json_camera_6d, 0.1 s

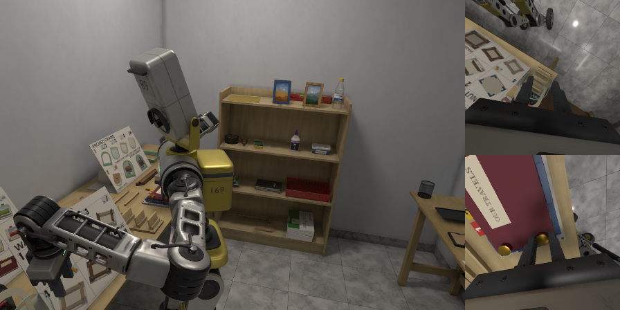R -341 217 1686, -6 94 34, 95 15 -26, 24. L -375 284 723, -7 81 58, 4 58 -82, 36. Base. Camera 846, 6 -94 -34
{"right": {"position": [-0.341, 0.217, 1.686], "rotation": [0.296, -0.313, 0.903, 0.953, 0.153, -0.260], "gripper": 0.024}, "left": {"position": [-0.375, 0.284, 0.723], "rotation": [0.997, 0.039, 0.071, 0.036, 0.578, -0.815], "gripper": 0.036}, "base": [0.000, 0.000, 0.000]}

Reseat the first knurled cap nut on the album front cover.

{"right": {"position": [-0.341, 0.217, 1.686], "rotation": [0.378, -0.298, 0.877, 0.924, 0.180, -0.337], "gripper": 0.001}, "left": {"position": [-0.375, 0.284, 0.723], "rotation": [0.997, 0.039, 0.071, 0.036, 0.578, -0.815], "gripper": 0.036}, "base": [0.000, 0.000, 0.000]}
